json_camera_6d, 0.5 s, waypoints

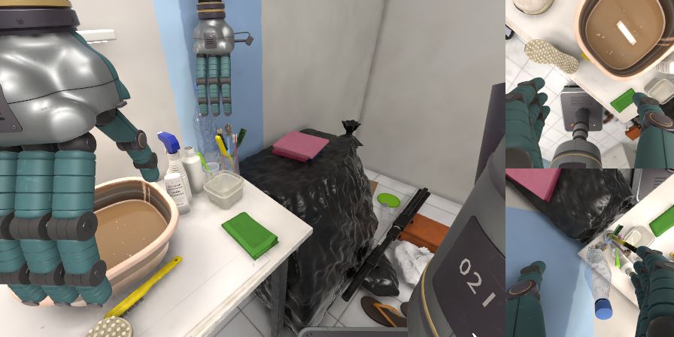R -113 -252 833, 4 84 54, -2 54 -84, 202, tips 0 -119 232, 37 116 235, 0 116 235, -37 116 235. L -202 65 350, 4 84 54, 5 -54 84, 200, tips 0 115 232, 37 -112 235, 0 -112 235, -37 -112 235. Camera 519, -4 -84 -54
{"right": {"position": [-0.113, -0.252, 0.833], "rotation": [0.999, -0.020, -0.042, -0.024, 0.544, -0.839], "gripper": 0.202, "thumb": [0.000, -0.119, 0.232], "index": [0.037, 0.116, 0.235], "middle": [0.000, 0.116, 0.235], "ring": [-0.037, 0.116, 0.235]}, "left": {"position": [-0.202, 0.065, 0.350], "rotation": [-0.998, 0.003, 0.063, 0.051, -0.545, 0.837], "gripper": 0.200, "thumb": [0.000, 0.115, 0.232], "index": [0.037, -0.112, 0.235], "middle": [0.000, -0.112, 0.235], "ring": [-0.037, -0.112, 0.235]}}

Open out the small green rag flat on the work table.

{"right": {"position": [-0.113, -0.252, 0.833], "rotation": [0.999, -0.020, -0.042, -0.024, 0.544, -0.839], "gripper": 0.202, "thumb": [0.000, -0.119, 0.232], "index": [0.037, 0.116, 0.235], "middle": [0.000, 0.116, 0.235], "ring": [-0.037, 0.116, 0.235]}, "left": {"position": [-0.171, 0.059, 0.373], "rotation": [-0.939, -0.158, 0.305, 0.342, -0.521, 0.782], "gripper": 0.186, "thumb": [0.000, 0.109, 0.232], "index": [0.037, -0.104, 0.235], "middle": [0.000, -0.104, 0.235], "ring": [-0.037, -0.104, 0.235]}}
